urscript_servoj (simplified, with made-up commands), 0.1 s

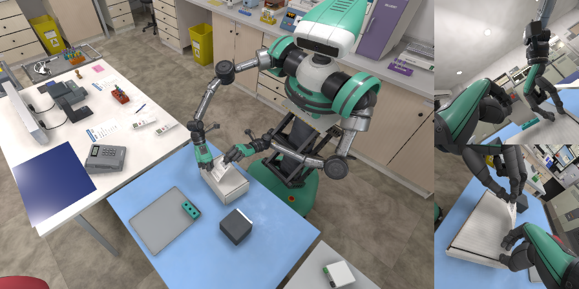R joints 86 28 -98 61 117 -52 -59, 593 -91 93, -1 -6 -100, 20 98 -6, 12, tips 15 33 124, 24 61 125, 7 60 125, -10 40 66, -22 39 60. L joints 35 24 -70 104 -61 -67 92, 538 -9 172, 85 -4 -53, -53 0 -85, 0, tips 14 -41 123, 22 -51 124, 6 -52 125, -10 -43 56, -22 -42 51. Torso joints 242. Base. Camera 949 535 1070, -36 -55 -75, -82 57 -2
right: servoj([1.4979, 0.4912, -1.7113, 1.0564, 2.0438, -0.9097, -1.0304])
right: rq_move(223)
right: set_thumb([0.015, 0.033, 0.124])
right: set_index([0.024, 0.061, 0.125])
right: set_middle([0.007, 0.060, 0.125])
right: set_ring([-0.010, 0.040, 0.066])
right: set_little([-0.022, 0.039, 0.060])
left: servoj([0.6098, 0.4145, -1.2273, 1.8071, -1.0719, -1.1708, 1.6094])
left: rq_move(255)
left: set_thumb([0.014, -0.041, 0.123])
left: set_index([0.022, -0.051, 0.124])
left: set_middle([0.006, -0.052, 0.125])
left: set_ring([-0.010, -0.043, 0.056])
left: set_little([-0.022, -0.042, 0.051])
set_torso([0.242])
set_base([0.000, 0.000, 0.0000])

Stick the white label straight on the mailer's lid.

right: servoj([1.4921, 0.4850, -1.7151, 1.0465, 2.0414, -0.9094, -1.0343])
right: rq_move(213)
right: set_thumb([0.015, 0.034, 0.124])
right: set_index([0.025, 0.067, 0.127])
right: set_middle([0.006, 0.060, 0.125])
right: set_little([-0.021, 0.039, 0.059])
left: servoj([0.5872, 0.3603, -1.2289, 1.7532, -1.1118, -1.2293, 1.6275])
left: set_thumb([0.015, -0.057, 0.117])
left: set_index([0.020, -0.042, 0.120])
left: set_middle([0.005, -0.042, 0.120])
left: set_ring([-0.010, -0.042, 0.056])
left: set_little([-0.021, -0.041, 0.051])
set_base([0.000, 0.000, -0.0004])
